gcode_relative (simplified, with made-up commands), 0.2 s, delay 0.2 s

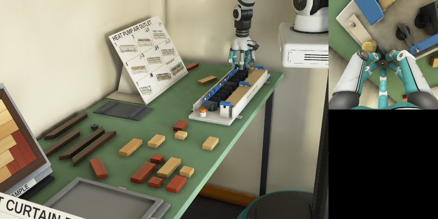R 309 -358 34, 0 0 -100, 97 -23 0, 30, tips 0 -23 147, 22 -7 146, 14 19 146, -14 19 147, -22 -7 147. Base. Camera 259 1653 688, 19 -90 -40, -98 -19 -3

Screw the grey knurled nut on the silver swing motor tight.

G91 G1 X-0.3 Y-0.4 Z0.2 A0.0 B0.0 C0.0 S6.2
M100 (thumb) 0.0 -3.6 0.1
M100 (index) -1.1 0.7 0.3
M100 (middle) 0.4 -0.4 0.4
M100 (ring) 0.0 0.8 0.1
M100 (little) -1.8 -1.0 -0.6
